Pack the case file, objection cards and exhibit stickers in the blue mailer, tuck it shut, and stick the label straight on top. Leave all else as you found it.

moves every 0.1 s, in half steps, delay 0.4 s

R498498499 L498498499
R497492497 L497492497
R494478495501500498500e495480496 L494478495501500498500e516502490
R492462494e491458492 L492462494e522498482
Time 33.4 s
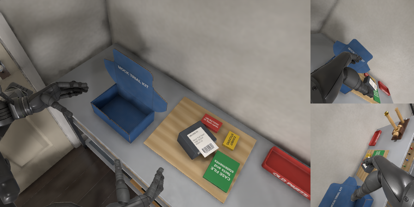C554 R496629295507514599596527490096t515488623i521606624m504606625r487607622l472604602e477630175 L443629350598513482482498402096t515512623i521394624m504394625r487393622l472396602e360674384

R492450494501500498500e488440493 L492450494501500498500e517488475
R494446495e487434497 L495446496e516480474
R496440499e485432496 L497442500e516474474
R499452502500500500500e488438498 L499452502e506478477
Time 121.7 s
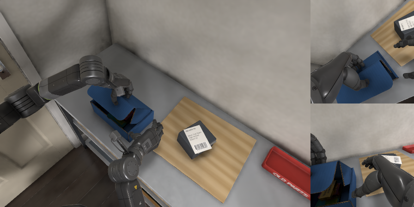C554 R497673350479567571586479546090t515494625i521599625m504599625r487600621l472599605e505676233 L474658373492599491435488425042t515481624i521424625m504425625r488425621l472423610e392644357

R524506522491468482500
R524506522490468481500
R524506525490468481500 Lt501499500
R524506525490468481500
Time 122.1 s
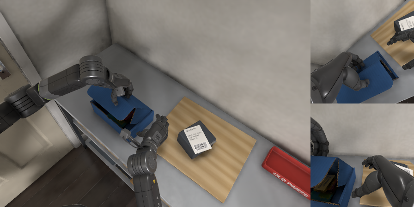C554 R503676354472575560570473566090t515494625i521599625m504599625r487600621l472599605e510667233 L474658373492599491435488425042t515481624i521424625m504425625r488425621l472423610e392644357

R524506522491468482500 Lt502499500
R524504522491470482500
R519506524490470481500
R515510525490468481500
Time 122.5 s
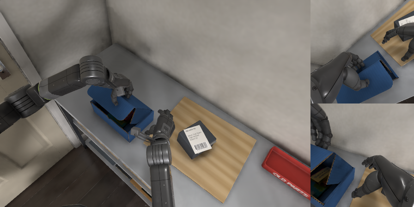C554 R509678360470584545545471584090t515494625i521599625m504599625r487600621l472599605e513657238 L474658373492599491435488425042t515482624i521424625m504425625r488425621l472423610e392644357

R510516532491468482500
R491528539493472484500
R462544547494482488500
R445552543498492493500
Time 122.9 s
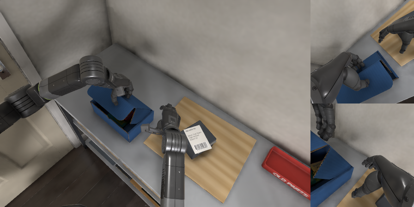C554 R514681365472591532521473594090t515494625i521599625m504599625r487600621l472599605e511652248 L474658373492599491435488425042t515482624i521424625m504425625r488425621l472423610e392644357

R446544531500498497500
R457532514
R470520499
R479512494 Lt500498500
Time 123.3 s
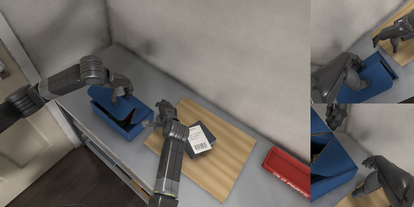C554 R507689373475593526508476597090t515494625i521599625m504599625r487600621l472599605e503653261 L474658373492599491435488425042t516482624i521424625m504425625r488425621l472423610e392644357

R489504494
hold
hold
hold
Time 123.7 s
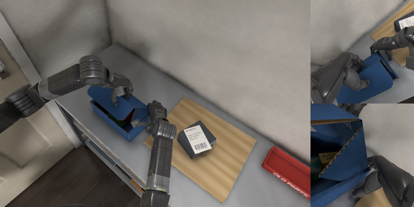C554 R501694375475593526508475597090t515494625i520600625m504599625r487600621l472599605e501656261 L474658373492599491435488425042t515482624i521424625m504425625r488425621l472423610e392644357

Ri501497501 L497502497505500497500
Ri502497501 L495504496510500490500
L494508495517500485500
Ri502496501 L491510492524500481500
L489514491526498477500
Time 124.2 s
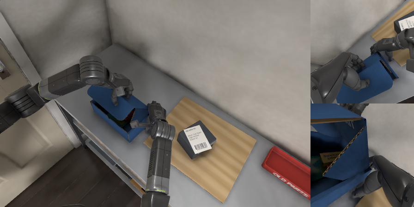C554 R500695374475593526508475596091t515494625i520601625m504599625r487600621l472599605e501657261 L474658373493599491435489425042t515482624i521424625m504425625r488425621l472423610e392645357

Ri501495501 L491516492529498474500
L492516491530500476500
L492518491529500477500
Ri502496501 L492520491529500474500
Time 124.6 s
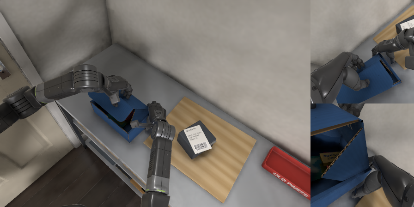C554 R501695374475593526508475596091t515494625i521601625m504599625r487600621l472599605e501657261 L473660372506600507435510424042t515482624i521424625m504425625r488425621l472423610e385651359

L491522492529500474500
L490524490529500474500e457538496
L490526490530500476500
L490530490530500476500
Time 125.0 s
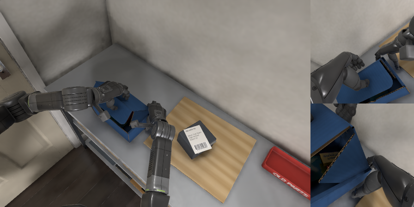C554 R501695374475593526508475596090t515494625i521600625m504599625r487600621l472599605e501657261 L473662371521594525439533428042t515482624i521424625m504425625r488425621l472423610e376660359

Ri502495502 L489534488529500474500t501499500
L487538487527500476500t501500500
L487538487525500479500
L490530490518500484500
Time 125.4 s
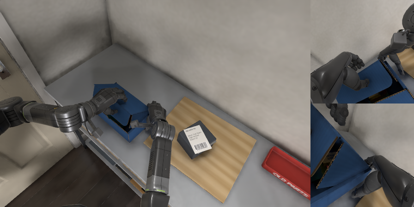C554 R501695374475593526509475596090t515494625i521600625m504599625r487600621l472599605e501657261 L471667369539580546448560439041t515481624i521424625m504425625r488425621l472423610e368668357

L494524492514500489500t500501500
Ri501494501 L497512497
Ri501493501 Lt500502501m500501501
L500500500501500498500
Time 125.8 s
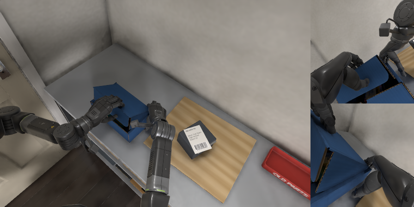C554 R501694375475593526509475596091t515494625i521601626m504599625r487600621l472599605e501657261 L469673367550565558458576451041t515480624i521424625m504424625r488424621l472423610e361677353

Li500501501
Lm499501500
Ri501496501 L499502502i500501500
L497506500503500500500
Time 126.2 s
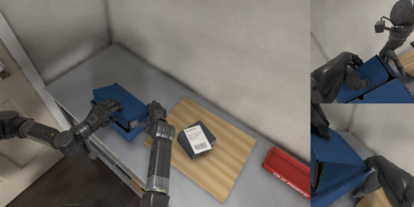C554 R501694375475593526509475596090t515494625i521599626m504599625r487600621l472599605e501657261 L469675366552561560460579453042t515481624i521424625m504424625r488424621l472423610e360679352

L495512496m500501499e493500499
Ri501496501 L494510498495500503500e496494505
L494504498487500510500
L494500498480500518500
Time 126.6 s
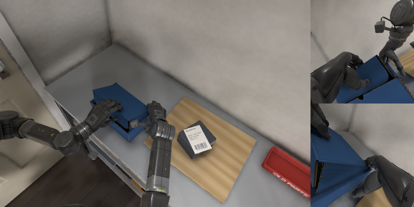C554 R501694374475593526509475596090t515494625i521598625m504599625r487600621l472599605e501657261 L469675366552561560460580454042t515482625i521424626m503424626r488424621l472423610e359679352

Ri501497501 L495500496475500521500
L495506493474500523500t500498499m501502500
L492516491477500522500
L493522489480500518500i499502500
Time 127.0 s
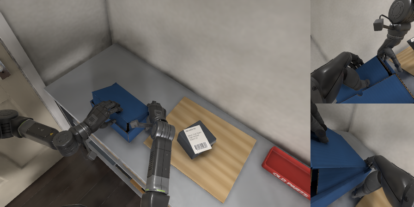C554 R500694374475593526508475596089t515494625i521598626m504599625r487600621l472599605e501657261 L467677365548569555455572448044t515483625i521424625m504424625r488424621l472423610e360677353

L495526491484500513500e503496503
Ri500499500 L495530493491500508500m500503500e497500500
L495530493
L497528495
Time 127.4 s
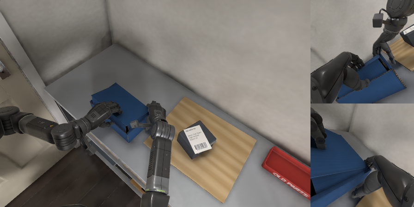C554 R500695374475593526508475597089t515494625i522598626m504599625r487600621l472599605e501657261 L466680364536583542445555437042t515481624i521424625m504424625r488424621l472423610e362675354

Ri501500500 L498524496501500498500i501500500
Ri501500500 L497514497m500504499
Ri500501500
hold
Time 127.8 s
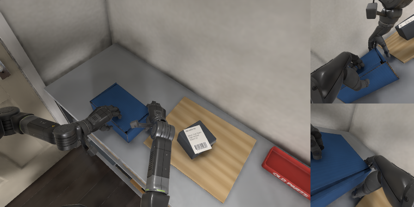C554 R500695374475593526508475597089t515494625i521598626m504599625r487600621l472599605e501657261 L465687362533586538443551435042t515481624i520425625m504424626r488424621l472423610e362676354

hold
R502482501t500504500m500494500r500494500l500502499 L497488497m500505499
R506462502t500510500m500489500r500488500l500498501e505476507 L497472495
R513442500501500498500t500510500i500501500m500488500r500487500l500497502e512468502 L495450493
R526434490505500497500t500509500i500501500m500488500r500487500e518470491 L494440492m500498500
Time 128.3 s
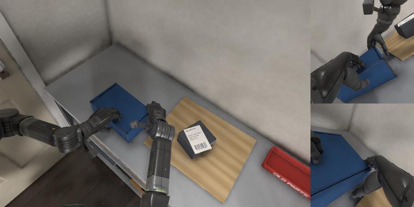C554 R500695374475593526508475597090t515494625i521599626m504599625r487600621l472599605e501657261 L465689362534586539444552435042t515481624i521425625m504423626r488424621l472423610e361677353

R545448467512502494500t500509500m500488500r500488500l500495502 L495446493
R564462444519502492500t500509500m500488500r500488500l500491503 L497458495
R574478428522502492500t500509500m500490500r500495500l500488502 L499478494
R574480428525502492500t500508500m500495500r500495500l500488501 Lm500499500
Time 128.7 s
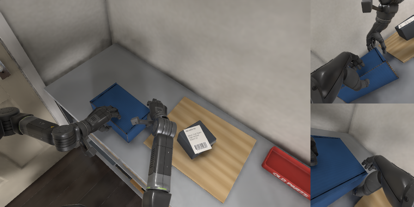C554 R503685374476593527507474596073t515505625i521600626m504587625r488586621l472597606e504652261 L464681361534586539444551435040t515481624i521425625m504427625r488424621l472423610e362674355

R574482428525504492500t500508500m500497500l500492499
R571482429522504492500t500506499i500494501m500497500r500505500l500501499e520520421
R572482427522502492500t500499500i500498500m500499500r500499500l500501500e514518426
R574482428523502490500t500501500i500494500l500495500 L497496500
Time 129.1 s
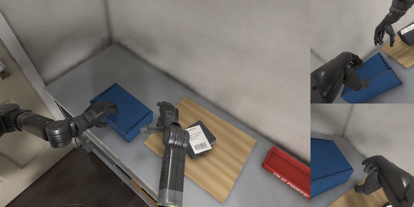C554 R516679364481590540507461592058t515514625i521600626m504574625r488576621l473584610e512655244 L463675361534586538444551435041t515481624i521425625m504425625r488424621l472423610e364672356

R572482430523502490500i500491499l500495500
R572482430523504490500l500496500
R574482431523504490500i500490500l500498500
R573482433523502490500i500489500
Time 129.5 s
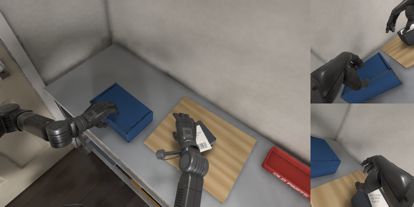C554 R534675347489581557506443582050t515519625i521596626m504572625r488575622l473580609e515660228 L464675361534586539444551435041t515481624i521425625m504425625r488424621l472423610e364672356

R570484433520502491500i500488500
R562486440519502492500i500490500e494514482
R547488455515502494500t501515497i500496499m500496499
R530490470511502496500t500501500i500497500m500499500
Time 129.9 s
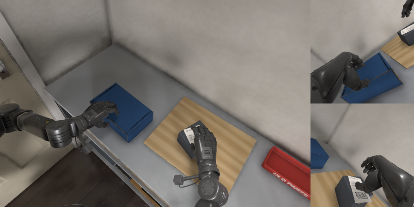C554 R551671333496571570503430571042t515521625i521583626m504572625r488573621l473575609e513666218 L463675361533586539444551435041t515481624i521425625m504425625r488424621l472423610e364672356

R514494486505500497500m500501500
hold
R497496500
hold
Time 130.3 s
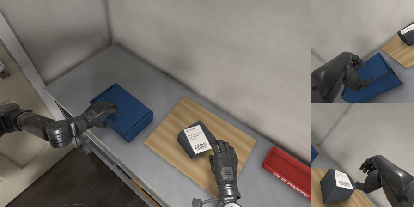C554 R562668323500562578501422562028t516529624i521574625m504570625r488573621l473575609e512669215 L464675361533586539444551435041t515481624i521425625m504425625r488424621l472423610e364672356

hold
hold
L497500500
R496496502 L496500502
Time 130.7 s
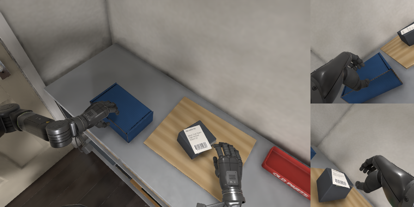C554 R563668322500562579500421562036t515522625i521572626m504573625r488573621l473575609e512669216 L464675361533586539444551435041t515481624i521425625m504425625r488424621l472423610e364672356

L495500503
hold
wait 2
R499514504504500501500t500505500i500495500m500496500r500496500l500496500
R500534513508500499500m500495500r500495500
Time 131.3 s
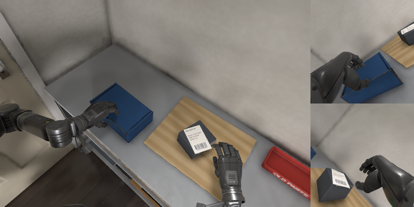C554 R563668323500562579500421562036t515522625i521572626m504573625r488573621l473575609e512669216 L463675361533586539444551435041t515481624i521425625m504425625r488424621l472423610e363672356

R501556524513500500500i500495500m500495500r500495500l500496500
R504566529516502500500t500504499m500499500r500497500l500497500
R503564531514502499500t501512497i500494498m500498499
R500548531511500499500t499500500i500499500m500499500
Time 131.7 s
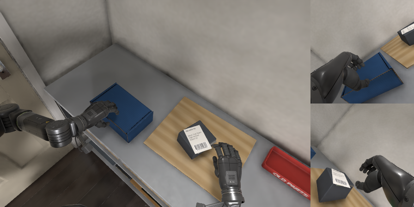C554 R563672324500560580500420560029t515525625i521569626m504570625r488570621l473572609e511671218 L463675361533586539444551435041t515481624i521425625m504425625r488424621l472423610e363672356

R497524529t499497500
R497506526503500500500t499494501
R497498523i500501500
R498496522
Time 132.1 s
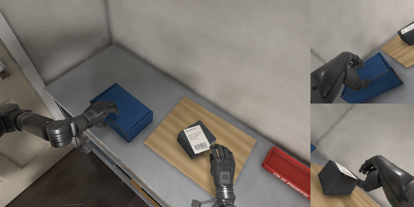C554 R564685331500550586501414550019t515532624i521565625m504567625r488567621l473569609e506676231 L463676361533586539444551435041t515481624i521425625m504425625r488424621l472423610e363672356

hold
R497496503
hold
hold
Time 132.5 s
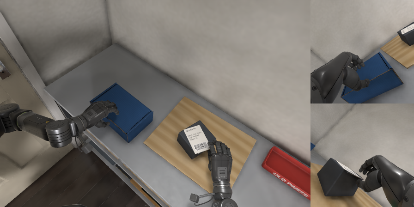C554 R564686336500550587501413550024t515528624i521566625m504567625r488567621l473569609e505674238 L463675361533586539444551435041t515481624i521425625m504425625r488424621l472423610e363672356

hold
hold
R498498499
R500498497
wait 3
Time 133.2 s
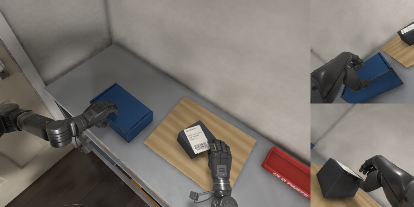C554 R564686336501550587501413550024t515528624i521566625m504567625r488567621l473569609e505673238 L463675361533586539444551435041t515481624i521425625m504425625r488424621l472423610e363672356

R497494500
R497490503
R496484502
R497482500
R497480497
R496478499
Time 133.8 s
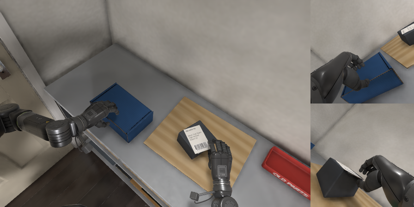C554 R564685337501550587501413550024t515528624i521566625m504567625r488567621l473569609e505673239 L463675361533586539444551435041t515481624i521425625m504425625r488424621l472423610e363672356

R493482502
R492488504
R489490507
R487492507t501501500
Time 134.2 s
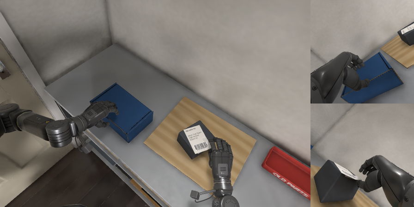C554 R564682337501550587500413550024t515527624i521566625m504567625r488567621l473569609e506673237 L463675361533586539444551435041t515481624i521425625m504425625r488424621l472423610e363672356

hold
Rt502500501
R495498503t503499501
hold
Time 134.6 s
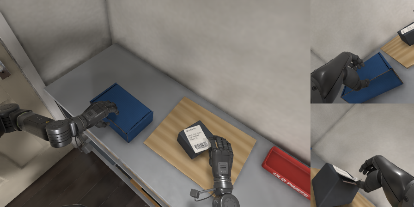C554 R563680338501550587501413550024t514527624i521566625m504567625r488567621l473569609e505674236 L463675361533586539444551435041t515481624i521425625m504425625r488424621l472423610e363672356

hold
R499500502
R501502498t502499500
R504504495
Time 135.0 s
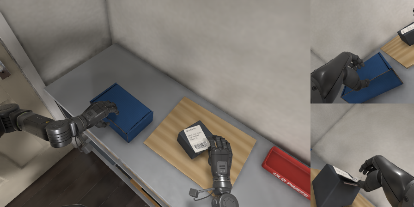C554 R563680338501550587501413550024t514528624i521566625m504567625r488567621l473569609e505674236 L463675361533586539444551435041t515481624i521425625m504425625r488424621l472423610e363672356

R502506494
R501506493
R501508493
R499508494
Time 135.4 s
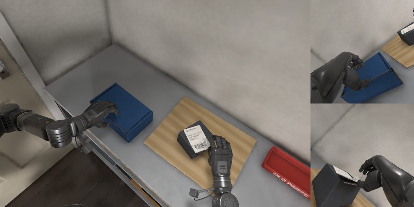C554 R563681337501550587500413550024t516528625i521566625m504567625r488567621l473569609e506674237 L463676361533586539444551435041t515481624i521425625m504425625r488424621l472423610e363672356

R498506496t498494501
Rt498492501
Rt498490502
Rt498489502
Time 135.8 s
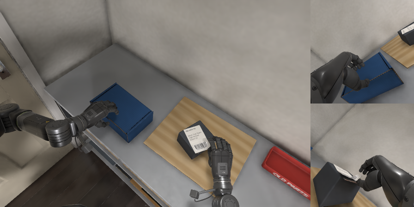C554 R564682337501549587500413549019t517532623i521566625m504567625r488567621l473569609e505674237 L463675361534586539444551435041t515481624i521425625m504425625r488424621l472423610e363672356

Rt497488502
Rt497488502
R500496500t497487502e505496494
R499488502t497486502e506496492
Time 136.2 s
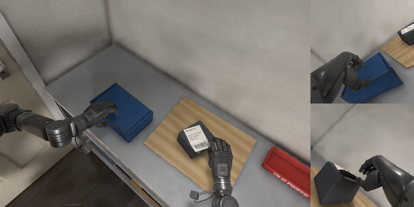C554 R564682336501549587501413549019t516532623i521566625m504567625r488567621l473569609e505674237 L463675361534586539444551435041t515481624i521425625m504425625r488424621l472423610e363672356

R496488502t498487502e502498494
R492492504t498490501 L498496499
R492496504
R491500505t500494501
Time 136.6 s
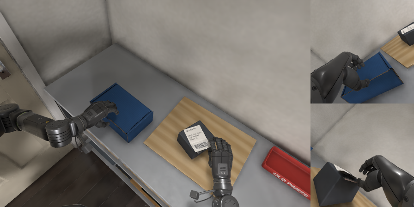C554 R564680337500550587501413550026t515526625i521566625m504567625r488567621l473569609e506673236 L463676361533586539444551435041t515481624i521425625m504425625r488424621l472423610e363672356

Rt501496501
Rt502497501
Rt502498500
Rt503498500
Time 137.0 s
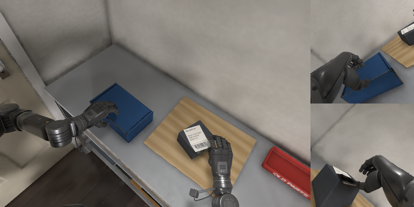C554 R562680338501550587501413550029t512523625i521566625m504567625r488567621l473569609e506674236 L463675361533586539444551435041t515481624i521425625m504425625r488424621l472423610e363672356

Rt503498500
R497494500t502498500
R496488499t502499500
R491488498
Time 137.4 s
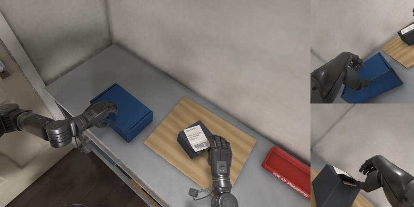C554 R562680338501550587501413550027t514524625i521566625m504567625r488567621l473569609e506674236 L463675361533586539444551435041t515481624i521425625m504425625r488424621l472423610e363672356

R485492496t500503500
R482496493
R481496495t499503500
R481496495
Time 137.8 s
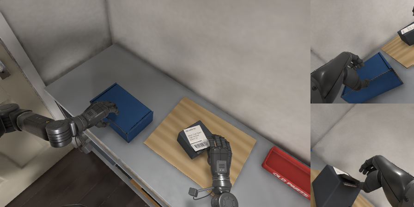C554 R561679338501550587500413550028t516524625i521566625m504567625r488567621l473569609e506674235 L463675361533586539444551435041t515481624i521425625m504425625r488424621l472423610e363672356

R481498495
R488496496
hold
hold
